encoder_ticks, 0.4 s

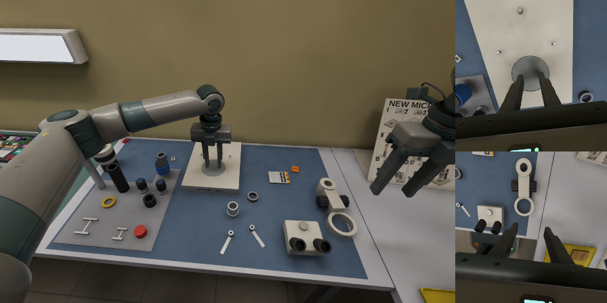R joints 125 64 -114 126 -73 88 -122, 462 -342 213, 0 0 -100, 0 -100 0, 60. L joints 82 24 -85 86 82 -92 61, 667 106 54, 0 0 -100, 0 -100 0, 34. Torso joints 600. Base. Camera 141 6 579, 75 7 -66, 9 -100 0
3476,2776,751,3478,1216,3051,664,60,2985,2323,1086,3023,2987,1004,2746,34,600,0,0,2048

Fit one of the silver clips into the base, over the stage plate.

3476,2776,751,3478,1216,3051,664,60,3012,2338,1097,3249,3029,962,2957,31,600,0,0,2048
